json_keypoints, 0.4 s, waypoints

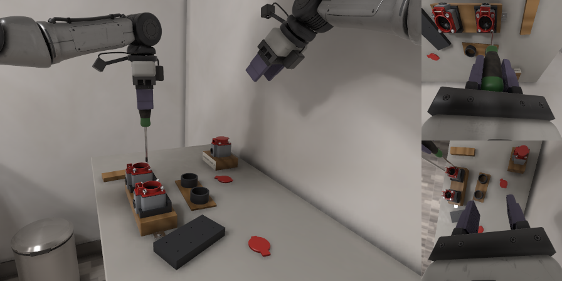R 294 -176 346, 29 60 -74, 91 -42 1, 50. L 225 102 255, 1 -2 -100, 82 57 0, 29. Base. Camera -353 -271 372, 91 30 -30, 33 -94 4
{"right": {"points": [259.2, -248.2, 435.3, 262.0, -161.1, 345.7, 325.2, -190.6, 346.1]}, "left": {"points": [223.3, 103.7, 375.3, 245.0, 115.5, 255.3, 204.8, 87.9, 255.3]}, "base": [0.0, 0.0, 0.000]}

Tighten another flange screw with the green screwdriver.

{"right": {"points": [259.3, -248.1, 435.3, 262.0, -161.0, 345.7, 325.2, -190.5, 346.1]}, "left": {"points": [224.8, 104.1, 371.5, 234.1, 99.5, 251.5, 214.4, 103.2, 251.6]}, "base": [-0.1, -0.2, 0.000]}
